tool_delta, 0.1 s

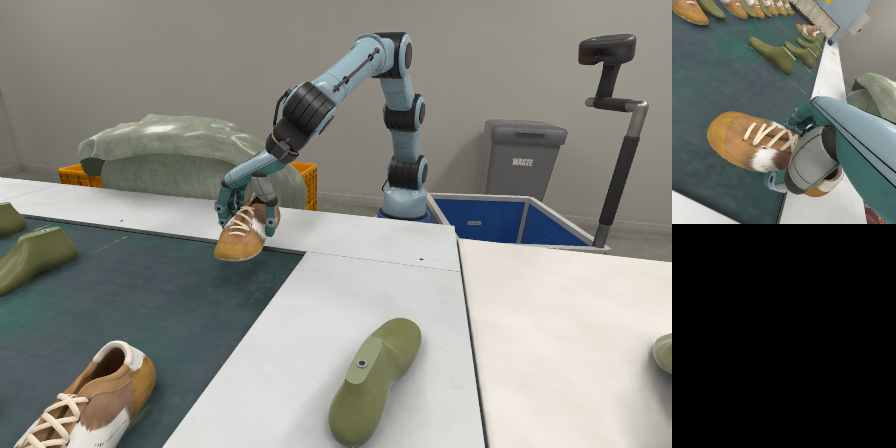R -170 286 700, 0 100 1, -98 0 20, 65, tips 19 13 148, 25 98 149, 5 95 149, -15 95 144, -33 94 129. Camera 363, 1 37 93, 100 -2 0

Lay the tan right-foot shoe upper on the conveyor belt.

R561491504500501501485t498523497i500487499m500494499r500498500l500499500
